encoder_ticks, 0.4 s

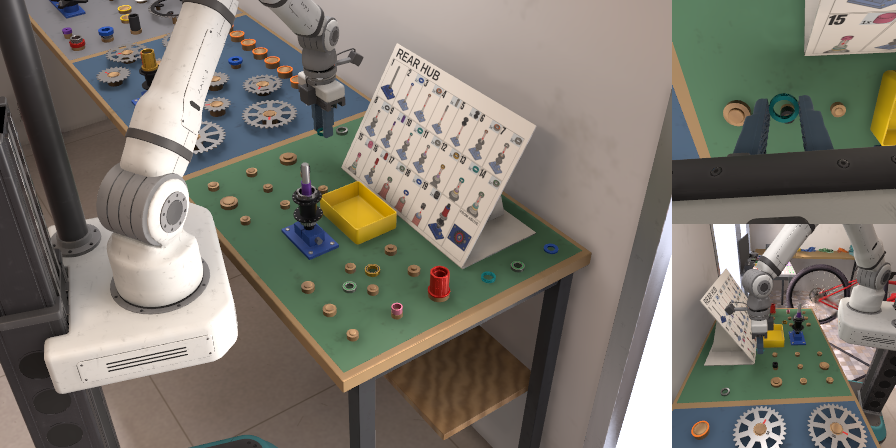R joints -48 41 95 0 44 27, 451 426 104, 1 0 -100, 35 -94 0, 26. Torso joints 536. Camera 106 -1068 1023, 19 77 -61, 97 -26 -3
1507,2513,3124,2045,2552,2361,26,536

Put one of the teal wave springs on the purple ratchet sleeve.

1551,2367,3306,2044,2519,2270,21,536
